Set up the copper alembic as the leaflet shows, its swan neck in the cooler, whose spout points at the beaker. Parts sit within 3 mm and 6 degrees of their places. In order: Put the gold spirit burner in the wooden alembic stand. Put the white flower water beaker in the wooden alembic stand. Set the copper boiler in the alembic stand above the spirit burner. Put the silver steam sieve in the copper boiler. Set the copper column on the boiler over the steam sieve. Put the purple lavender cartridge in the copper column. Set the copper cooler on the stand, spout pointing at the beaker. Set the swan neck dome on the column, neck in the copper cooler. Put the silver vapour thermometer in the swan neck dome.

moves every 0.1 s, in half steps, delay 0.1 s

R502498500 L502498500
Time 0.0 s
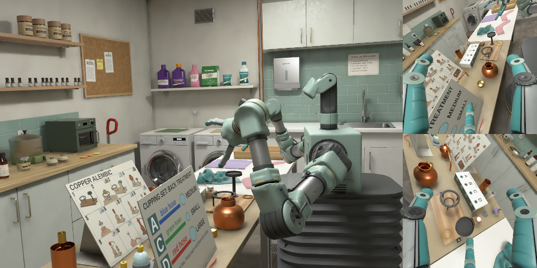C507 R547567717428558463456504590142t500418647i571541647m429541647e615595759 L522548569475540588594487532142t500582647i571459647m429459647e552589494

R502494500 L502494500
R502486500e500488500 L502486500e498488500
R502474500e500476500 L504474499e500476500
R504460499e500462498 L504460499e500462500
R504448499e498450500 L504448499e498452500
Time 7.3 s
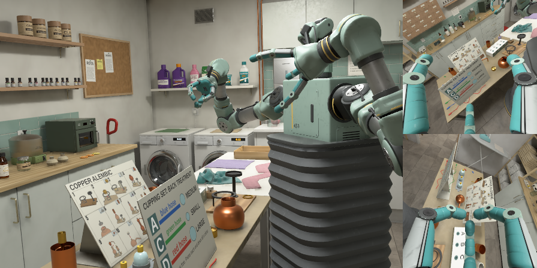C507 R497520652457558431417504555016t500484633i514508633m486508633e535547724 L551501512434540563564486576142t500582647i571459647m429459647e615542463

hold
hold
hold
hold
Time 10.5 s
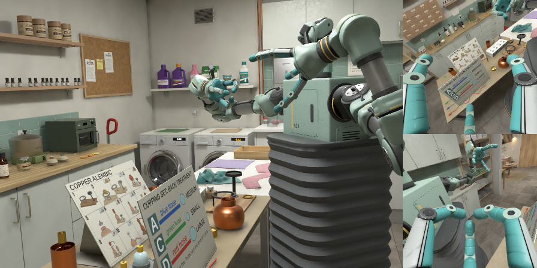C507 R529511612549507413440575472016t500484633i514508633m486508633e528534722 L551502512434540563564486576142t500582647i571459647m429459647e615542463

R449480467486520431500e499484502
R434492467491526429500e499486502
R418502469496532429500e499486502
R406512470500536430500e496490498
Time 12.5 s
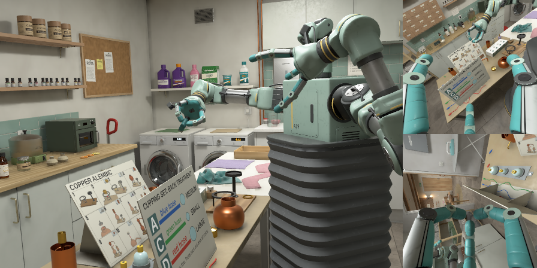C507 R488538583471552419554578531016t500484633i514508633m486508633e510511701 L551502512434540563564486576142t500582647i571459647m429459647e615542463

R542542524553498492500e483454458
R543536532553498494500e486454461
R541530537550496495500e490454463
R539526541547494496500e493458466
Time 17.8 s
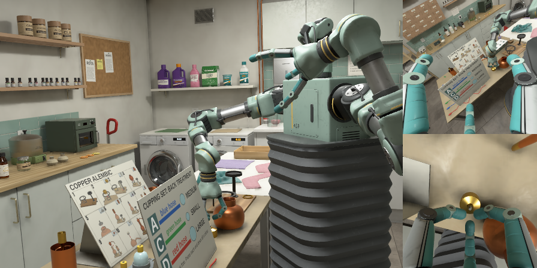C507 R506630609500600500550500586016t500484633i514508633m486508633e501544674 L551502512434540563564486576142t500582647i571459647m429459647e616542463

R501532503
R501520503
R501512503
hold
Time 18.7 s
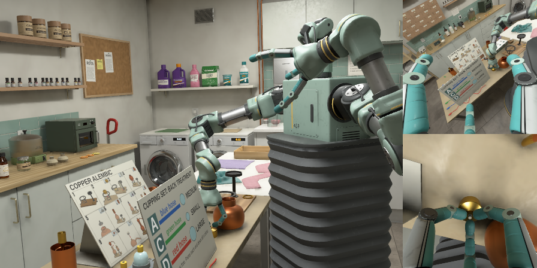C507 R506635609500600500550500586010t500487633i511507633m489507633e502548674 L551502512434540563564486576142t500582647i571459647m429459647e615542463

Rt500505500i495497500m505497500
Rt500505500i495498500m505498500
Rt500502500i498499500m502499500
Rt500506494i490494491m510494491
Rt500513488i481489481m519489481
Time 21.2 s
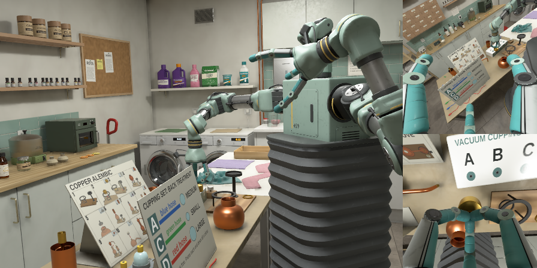C507 R496604663500600500582500557001t500492632i508504633m492504633e528525723 L551501512434540563564486576142t500582647i571459647m429459647e615542463

R583516612500528500500
R599522595500528500500
R606526572500526500500
R603526553501524498500
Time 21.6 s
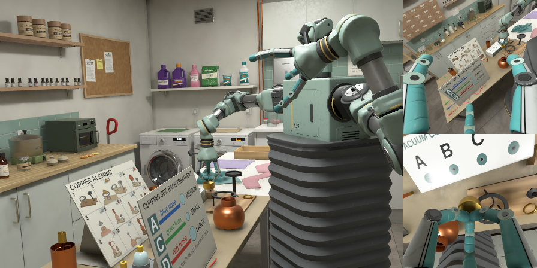C507 R511608681499600500591501542001t500492632i508504633m492504633e548524736 L551501512434540563564486576142t500582647i571459647m429459647e615542463

R583522534501518498500
R559514521501512498500
R532506512
hold
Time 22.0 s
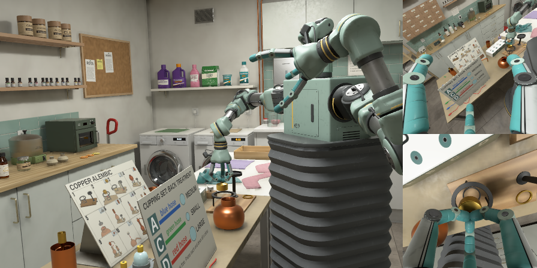C507 R523612686500600500594500534001t500492632i508504633m492504633e557523740 L551501512434540563564486576142t500582647i571459647m429459647e615542463

hold
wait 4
R503498499
R501498498
hold
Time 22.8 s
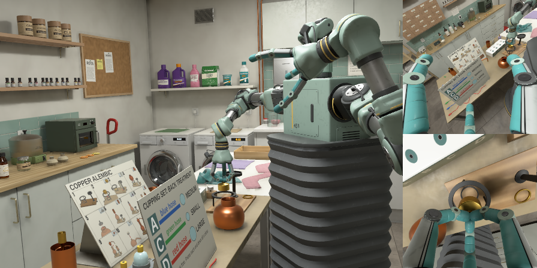C507 R523612686500600500594500534001t500492632i508504633m492504633e558523740 L551501512434540563564486576142t500582647i571459647m429459647e615542463

hold
hold
R503502499
R504510500499500502500
R504524500
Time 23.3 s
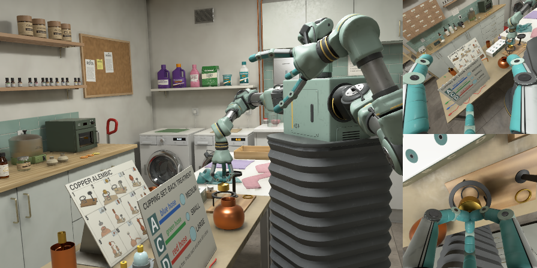C507 R523612686500600500594500534001t500492632i508504633m492504633e557523740 L551501512434540563564486576142t500582647i571459647m429459647e615542463

R504536502
R502550501t500517485
R502558501
R502560501
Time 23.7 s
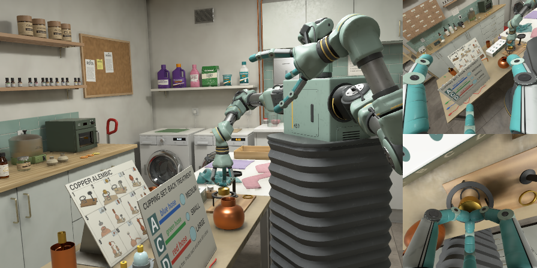C507 R523619686500600500594500534001t500492632i508504633m492504633e553525738 L551501512434540563564486576142t500582647i571459647m429459647e615542463

R502556501
R502544501
R503532499
R504520500
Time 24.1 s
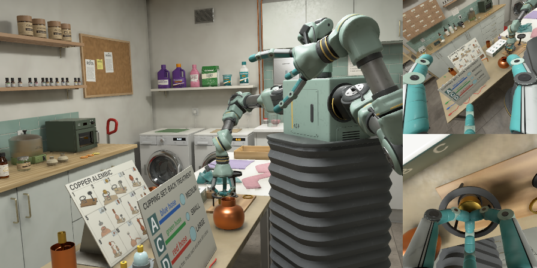C507 R523629686500600500594500534001t500492632i508504633m492504633e548528736 L551502512434540563564486576142t500582647i571459647m429459647e615542463

R502510501
R502504501
hold
hold
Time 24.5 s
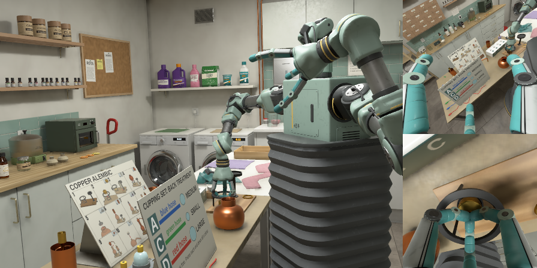C507 R523631686500600500594500534001t500492632i508504633m492504633e547528736 L551501512434540563564486576142t500582647i571459647m429459647e615542463

hold
R502500501
R502498501t500513489i480489480m520489480
Rt500505496i492496494m508496494
Rt500499500i501500500m499500500
Rt500498500i502501500m498501500
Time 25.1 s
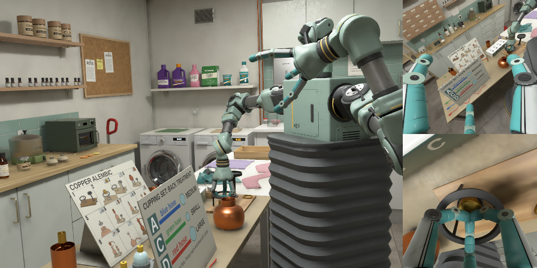C507 R523631686500600500594500534001t500492632i508504633m492504633e547528736 L551502512434540563564486576142t500582647i571459647m429459647e615542463

Rt500496500i503502500m497502500
Rt500495500i505503500m495503500
Rt500493501i506504501m494504501
Rt500493502
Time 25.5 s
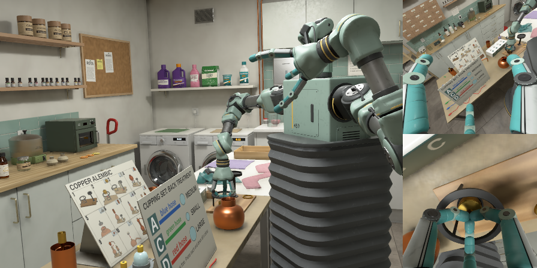C507 R523631686500600500594500534003t500490630i509505631m492504631e548528736 L551501512434540563564486576142t500582647i571459647m429459647e615542463

Rt500492503i506504502m493505502
Rt500492504i506504503m493505503
Rt500492504i507505503m492506504
Rt500491505
R501500503i507505504m491506505
R501496503t500490504i508505504m491507505
R501492503t500490504i508505504m491507505
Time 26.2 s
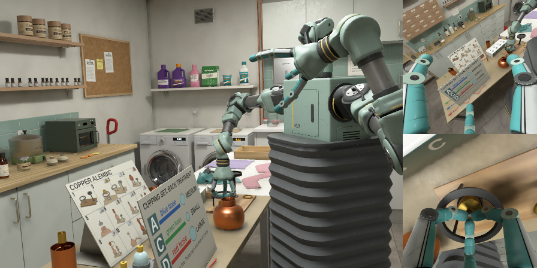C507 R523630686500600500594501534009t500487632i511506631m490505631e548528736 L551502512434540563564486576142t500582647i571459647m429459647e615542463

R502480501t500491504i508505504m491507505
R500466500m492506505
R500444500t500497501i504502502m496503502
R502426501t500507496i494496496m506496496
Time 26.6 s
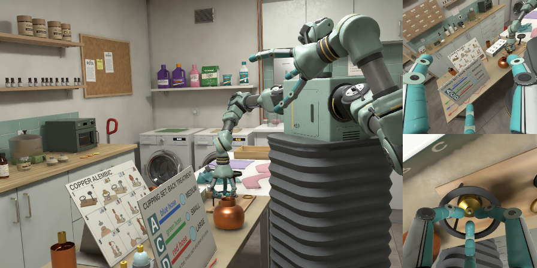C507 R523626686500600500594500534026t500479635i518510635m482511635e551526737 L551502512434540563564486576142t500582647i571459647m429459647e615542463

R504418502t500513493i487492492m514491491e542484514
R504422500t500504499i496498499m504497499e538490512
R503438499t500502499i496498498m504497498e529496508
R503454499t500497503i504502503m496502503e517498505
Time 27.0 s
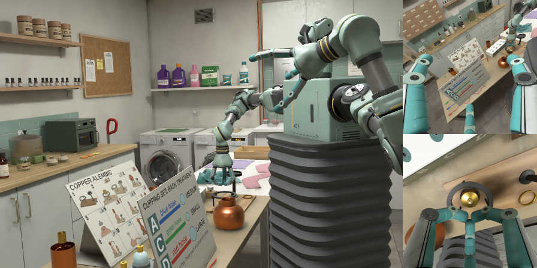C507 R523613686500600500594501534007t500487631i510506631m490506631e558524740 L551502512434540563564487576142t500582647i571459647m429459647e615542463

R500474500
Rt500498501m497502502
Ri501501501
hold
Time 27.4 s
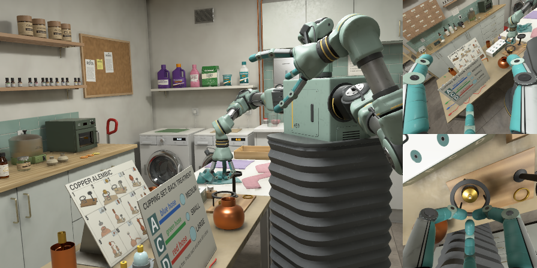C507 R523609686500600500594500534013t500485633i512507633m488507633e559523741 L551502512434540563564486576142t500582647i571459647m429459647e615542463

hold
E492500
E468501
E435503
E403504
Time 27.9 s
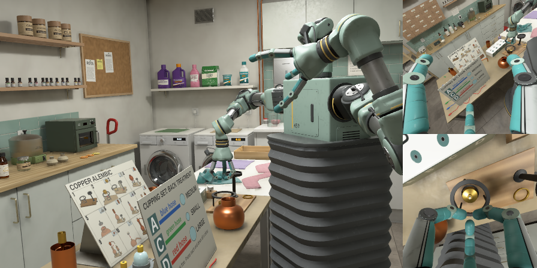C507 R523609686500600500594500534013t500485632i512507633m487507633e559523741 L551501512434540563564486576142t500582647i571459647m429459647e615542463

E384505
E384505
E404504
E438503
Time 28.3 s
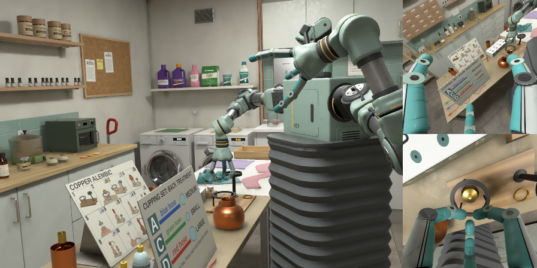C507 R523609686500600500594500534013t500485632i512507633m487507633e559523741 L551501512434540563564486576142t500582647i571459647m429459647e615542463

hold
hold
hold
hold
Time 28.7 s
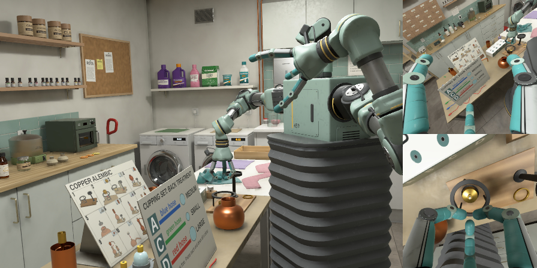C507 R523609686500600500594500534013t500485632i512507633m487507633e559523741 L551501512434540563564486576142t500582647i571459647m429459647e615542463

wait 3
Rt500492506i507504506m493504506
Rt500476514i525514516m475514516
Rt500454516i544525516m456525516
Rt500447508i544526507m456526507
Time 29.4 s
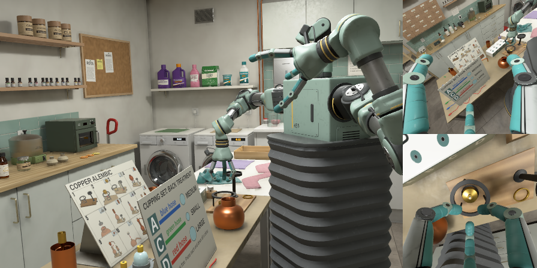C507 R523609686500600500594500534067t500459647i536521649m464521649e559523741 L551501512434540563564486576142t500582647i571459647m429459647e615542463

Ri535520498m465520498
Rt500478496
hold
hold
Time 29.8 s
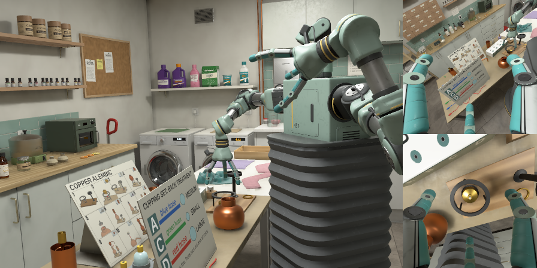C507 R523609686500600500594500534142t500419647i570541647m430540647e559523741 L551501512434540563564486576142t500582647i571459647m429459647e615542463

hold
R495496505504506505500t500506500i497498499m504498499
R484494511505512509500t500514500i490494499m510494499
R468492519507522517500i490495500m510495500
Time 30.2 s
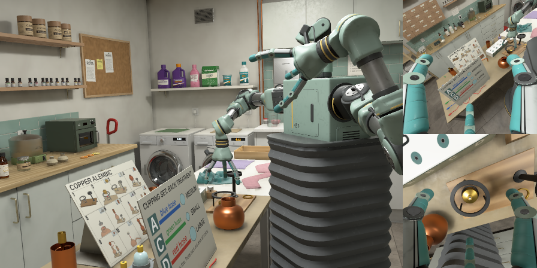C507 R522609687498600501595502531135t500425647i566538647m434538647e560523741 L551501512434540563564486576142t500582647i571459647m429459647e615542463

R453492525509532525500t500509500i490495500m510495500
R437490534509542535500t500506500i490494500m510494500
R427488538511548541500i490494500m510494500
R421486544508552544500t500505500i490494500m510494500
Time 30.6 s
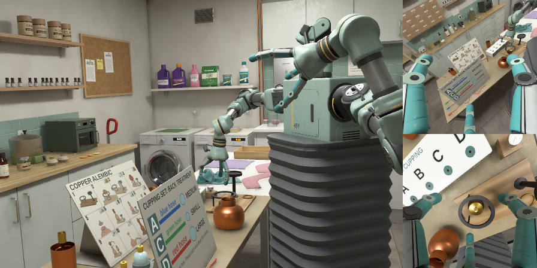C507 R511607692481598509598518510108t500436647i553531647m447530647e560523741 L551501512434540563564486576142t500582647i571459647m429459647e615542463

R419486545506554544500t500506500i490494500m510494500
R415488546499554542500t500508500i490494500m510494500
R411490547496554538500t500508500i490494500m510494500
R406494552487556530500t500509500i490494500m510494500
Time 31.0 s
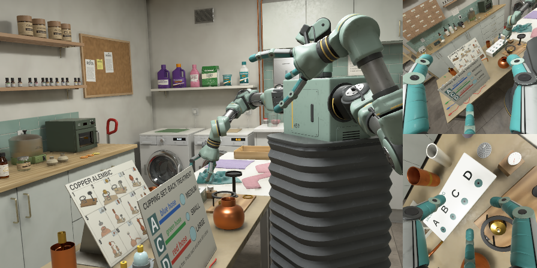C507 R496606700462591519588542479084t500444647i541524647m459523647e558524740 L551501512434540563564486576142t500582647i571459647m429459647e615542463

R403496553480558520500t500509500i496497500m504498500
R401502554475558507500t500508500i495497500m505498500
R402506551470556496500t500511500m503498500
R406510550467554484500t500504500i493496499m507496499
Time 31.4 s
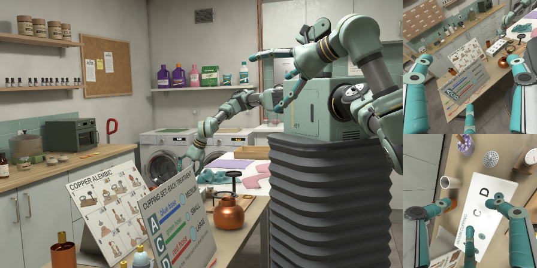C507 R478606709463591520572542444066t500456647i534520647m466520647e551524737 L551501512434540563564486576142t500582647i571459647m429459647e615542463

R410510549467554478500t500515496i479488493m521488493
R415508546468552473500t500503499i497498499m503498499
R420508542472548472500t500501500i506504501m494503501e398500438
R429506538476544473500t500497502m489506503e402506429
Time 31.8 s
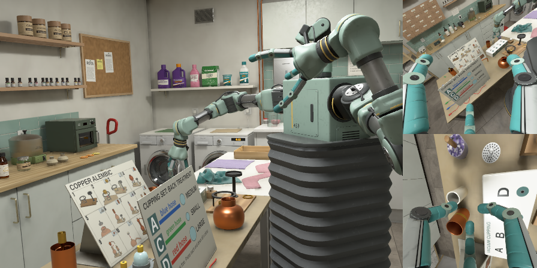C507 R463609717483598510555518418050t500463646i527515645m473515645e536525729 L551501512434540563564486576142t500582647i571459647m429459647e615542463

R437504534481540476500e402512421
R448502529484534479500i502501501
R461502523489526484500
R475500515493516489500
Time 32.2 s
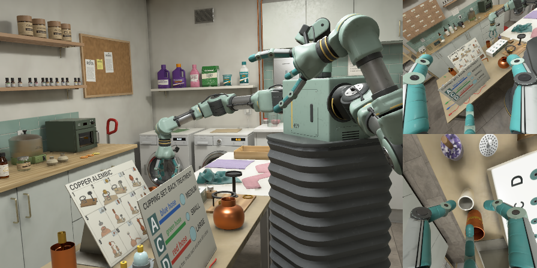C507 R453610722498600502537502407059t500462647i533519647m467519646e521528716 L551501512434540563564486576142t500582647i571459647m429459647e615542463

hold
hold
R504496499501502502500
R504496499
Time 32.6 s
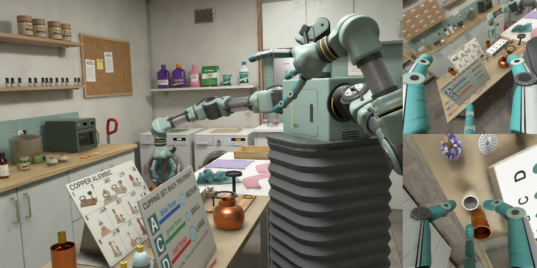C507 R451611723501600500534500406059t500462647i533519647m467519646e518530712 L551501512434540563564486576142t500582647i571459647m429459647e616542463

hold
hold
R502504499
R504510499
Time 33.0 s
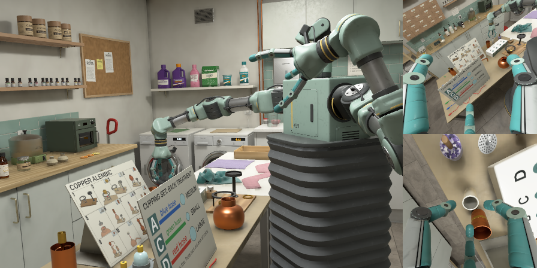C507 R451611723500600500533500406059t500462647i533519647m467519646e518530712 L551501512434540563564486576142t500582647i571459647m429459647e616542463

R504522501
R506530500t500503500i497498500m503499500
R506540500t500505499i494496499m506497499
R506542500t500502500i498499500m502499500
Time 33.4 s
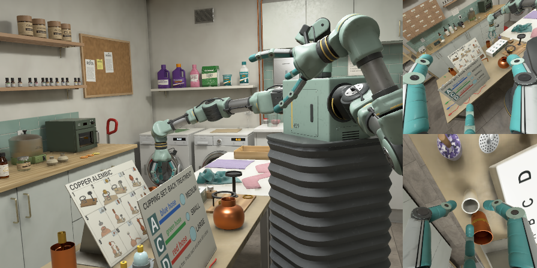C507 R452616723500600500533500406054t500465647i530517647m470518646e517533711 L551501512434540563564486576142t500582647i571459647m429459647e616542463

R504540499t500506499i493496498m506496499
R504532499t500499500i501501500m499500500
R504520499t500499500
R504510501m497502501
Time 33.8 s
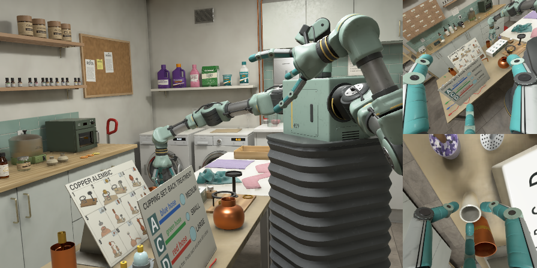C507 R452623723500600500533500406050t500466646i528516646m471516646e516537708 L551501512434540563564486576142t500582647i571459647m429459647e616542463

hold
hold
hold
Rt500503500i497498500m504498500
Rt500511500i490494500m510494500
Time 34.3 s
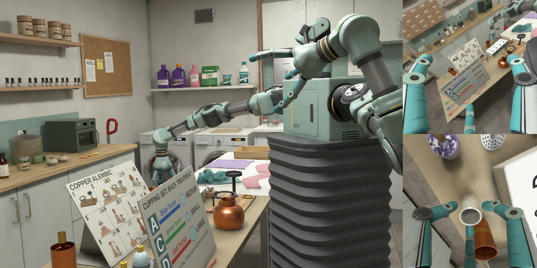C507 R452624724500600500533500406051t500467646i529517646m470517647e516538708 L551501512434540563564487576142t500582647i571459647m429459647e616542463

Rt500504499i495497498m506497498
Rt500501500i499499500m502499500
Rt500501500i499500500m502499500
Rt500508498i490495497m510494497
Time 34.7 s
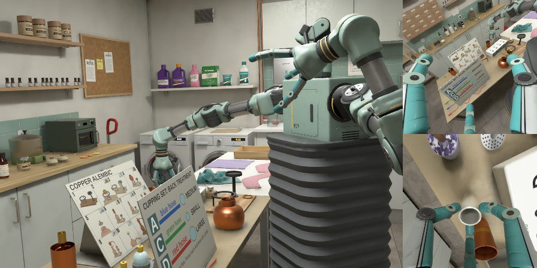C507 R452624723500600500533500406040t500472646i525514646m476514647e516538708 L551501512434540563564486576142t500582647i571459647m429459647e616542463

Rt500515495i482490492m518489492
Rt500517493i478488489m522488488
Ri480488490m521488489
hold
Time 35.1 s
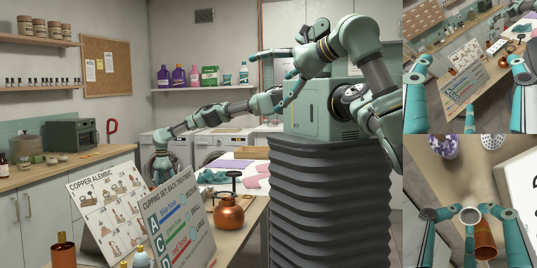C507 R452624724500600500533500406035t500475646i522513645m478512646e516538708 L551501512434540563564486576142t500582647i571459647m429459647e616542463

R503496497
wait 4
R503494497
R505494496
hold
